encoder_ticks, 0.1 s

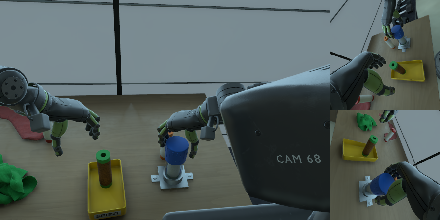R joints 103 26 -104 111 -103 46 -143, 432 40 138, 0 0 -100, 55 83 0, 72, tips 15 4 124, 21 90 125, 4 91 125, -12 91 122, -28 91 109. L joints 88 81 -73 115 109 -69 -22, 403 293 206, 1 0 -100, -57 82 0, 74, tips 15 -2 125, 21 -91 125, 4 -91 125, -12 -91 121, -28 -93 108. Torso joints 371. Base. Camera -54 178 671, 77 -15 -63, -13 -99 8
3222,2340,863,3306,872,2572,416,72,15,4,124,21,90,125,4,91,125,-12,91,122,-28,91,109,3044,2974,1219,3357,3289,1267,1798,74,15,-2,125,21,-91,125,4,-91,125,-12,-91,121,-28,-93,108,371,0,0,2048

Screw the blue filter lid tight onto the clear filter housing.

3208,2349,875,3270,986,2546,210,72,15,3,124,21,90,125,4,91,125,-12,91,122,-28,92,108,3044,2975,1219,3357,3289,1267,1798,74,15,-2,125,21,-92,125,4,-92,125,-12,-91,121,-27,-92,108,371,0,0,2048
